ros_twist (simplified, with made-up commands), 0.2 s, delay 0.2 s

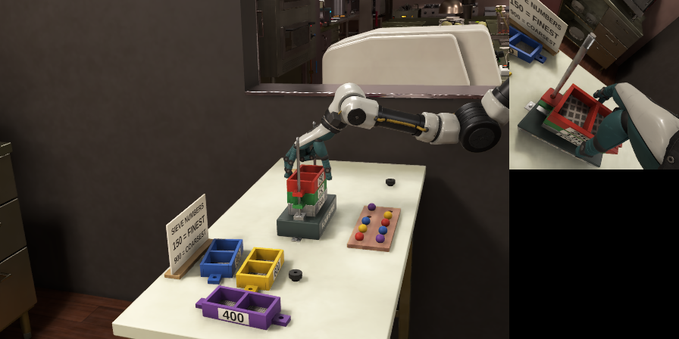R 560 -437 898, 1 1 -100, 89 -45 0, 93, tips 15 -6 125, 24 104 125, 6 99 126, -10 41 62, -22 40 56. Base. Camera 880 961 1375, -12 -94 -31, -99 14 -5

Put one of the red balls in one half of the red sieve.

twist: {linear: {x: -0.078, y: 0.059, z: 0.096}, angular: {x: -0.01, y: 0.00, z: 0.30}}
gripper: {position: 0.087}
thumb: {thumb_x: 0.000, thumb_y: 0.000, thumb_z: 0.000}
index: {index_x: 0.000, index_y: -0.010, index_z: 0.000}
middle: {middle_x: 0.000, middle_y: 0.000, middle_z: 0.000}
ring: {ring_x: 0.000, ring_y: 0.001, ring_z: 0.005}
little: {little_x: 0.000, little_y: 0.000, little_z: 0.000}
cmd_vel: {linear: {x: 0.000, y: 0.000}, angular: {z: 0.00}}
